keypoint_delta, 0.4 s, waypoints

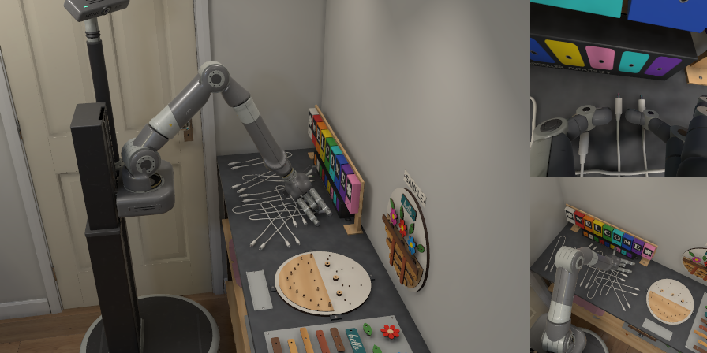R 199 1287 1965, 61 79 3, 18 -10 -98, 19, tips 0 -22 157, 30 125 157, 0 20 160, -30 125 157. Base. Camera 2144, 0 50 86, 100 1 0

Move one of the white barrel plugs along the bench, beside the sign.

R500502500501499490497501508t500504501i500500500m500495500r500500500 B500500500
